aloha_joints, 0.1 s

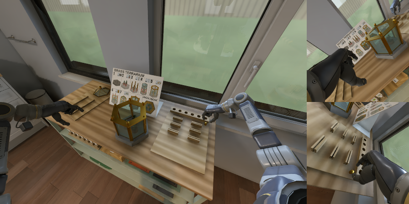R joints 52 64 -57 41 85 -78 -74, 579 -413 63, 0 1 -100, 63 78 0, 15, tips 15 25 124, 15 68 126, 6 43 74, -10 40 66, -22 39 59. L joints 63 56 -44 72 87 -82 -54, 552 365 202, 24 -24 -94, -67 66 -34, 51, tips 15 -2 124, 15 -92 125, 6 -44 74, -10 -40 66, -21 -39 60. Torso joints 580. Base. Camera 118 -8 650, 75 -7 -66, -9 -100 0
[1.108, 0.984, -0.759, 1.263, 1.526, -1.437, -0.950, 0.53, 0.015, -0.002, 0.124, 0.015, -0.092, 0.125, 0.006, -0.044, 0.074, -0.010, -0.040, 0.066, -0.021, -0.039, 0.060, 0.914, 1.118, -0.997, 0.721, 1.479, -1.359, -1.288, 0.16, 0.015, 0.025, 0.124, 0.015, 0.068, 0.126, 0.006, 0.043, 0.074, -0.010, 0.040, 0.066, -0.022, 0.039, 0.059, 0.580, 0.000, 0.000, 0.000]

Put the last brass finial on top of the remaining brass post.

[1.109, 0.984, -0.759, 1.264, 1.526, -1.437, -0.950, 0.53, 0.015, -0.002, 0.124, 0.015, -0.092, 0.125, 0.006, -0.044, 0.074, -0.010, -0.040, 0.066, -0.021, -0.039, 0.060, 0.910, 1.114, -0.994, 0.702, 1.477, -1.351, -1.308, 0.16, 0.015, 0.025, 0.124, 0.015, 0.068, 0.126, 0.006, 0.044, 0.073, -0.010, 0.040, 0.066, -0.021, 0.039, 0.059, 0.580, 0.000, 0.000, 0.000]
